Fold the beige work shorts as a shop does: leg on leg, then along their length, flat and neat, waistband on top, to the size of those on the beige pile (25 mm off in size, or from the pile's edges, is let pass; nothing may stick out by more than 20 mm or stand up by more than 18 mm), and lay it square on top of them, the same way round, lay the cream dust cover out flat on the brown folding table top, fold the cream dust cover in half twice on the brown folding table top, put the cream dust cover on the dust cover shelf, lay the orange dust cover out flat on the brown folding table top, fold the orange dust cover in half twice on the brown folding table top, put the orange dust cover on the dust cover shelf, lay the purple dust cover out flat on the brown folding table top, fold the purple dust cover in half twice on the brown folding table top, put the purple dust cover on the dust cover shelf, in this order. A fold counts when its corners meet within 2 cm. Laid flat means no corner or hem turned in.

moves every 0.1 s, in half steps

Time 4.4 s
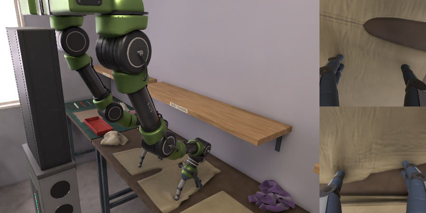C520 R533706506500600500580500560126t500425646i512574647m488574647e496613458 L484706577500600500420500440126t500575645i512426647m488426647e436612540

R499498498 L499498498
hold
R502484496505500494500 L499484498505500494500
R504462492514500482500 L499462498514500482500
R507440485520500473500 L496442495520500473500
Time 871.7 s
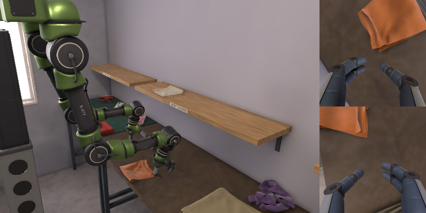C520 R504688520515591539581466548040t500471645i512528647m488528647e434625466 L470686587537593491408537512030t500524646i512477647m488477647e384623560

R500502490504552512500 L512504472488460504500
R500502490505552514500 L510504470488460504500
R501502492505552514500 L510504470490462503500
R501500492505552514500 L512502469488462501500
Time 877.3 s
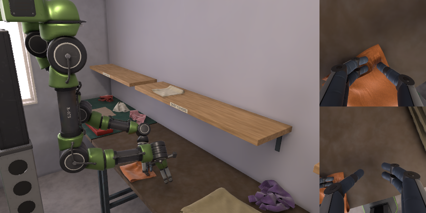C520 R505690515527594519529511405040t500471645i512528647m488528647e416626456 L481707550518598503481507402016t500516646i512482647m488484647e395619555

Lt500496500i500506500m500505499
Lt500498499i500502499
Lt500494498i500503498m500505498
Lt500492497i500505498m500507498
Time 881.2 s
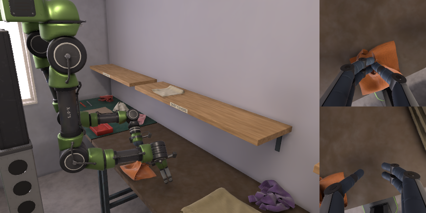C520 R505690515527594519529511405040t500471645i512528647m488528647e416626456 L472690565525597502506500400000t500505647i512495647m488494648e377625555

L462474557500468490500
L462474557503468490500
L463474559503468490500
L463476559503468490500
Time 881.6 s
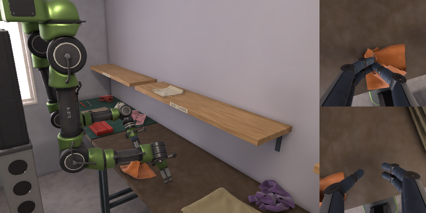C520 R505690515527594519529511405040t500471645i512528647m488528647e416626456 L467686574529595507523500403000t500505647i512496647m488494648e368626554

L463476559503468490500
L470480547503472493500
L480486530
hold
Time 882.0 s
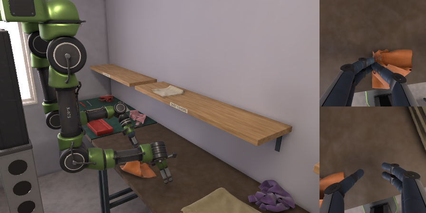C520 R505690515527594519529511405040t500471645i512528647m488528647e416626456 L463683581531594512537500407000t500505646i512496647m488494648e362626552

hold
L497498500502500499500
L497498500
hold
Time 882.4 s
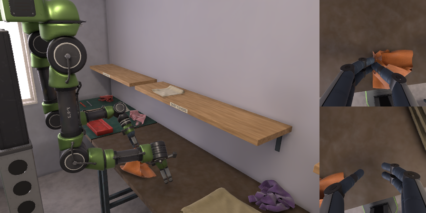C520 R505690515527594519529511405040t500471645i512528647m488528647e416626456 L463683581531594513537500407000t500505646i512496647m488494648e362626551

hold
R484504522496506501500
R471508546492510503500
R460512564489514505500
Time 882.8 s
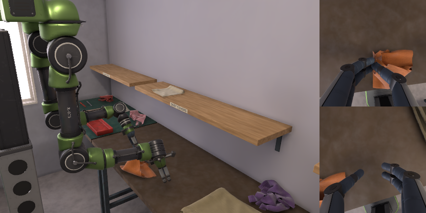C520 R503691518526595516526509404040t500471645i512528647m488528647e416626456 L462683581531594513537500407000t500505646i512496647m488494648e361626551

R456512572490514507500
R454512573490516507500
R455510574490516507500
R454512573490516507500
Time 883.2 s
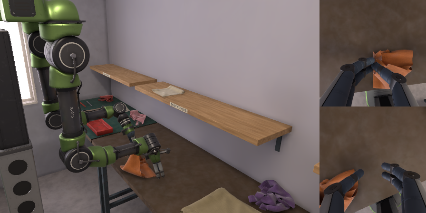C520 R496693530524597508517504402040t500471645i512528647m488528647e418626456 L462683582531594513537500407000t500505646i512496647m488494648e361626551

R452512574490516507500
R451514572490516507500
R452512574490516507500
R452514574490514507500
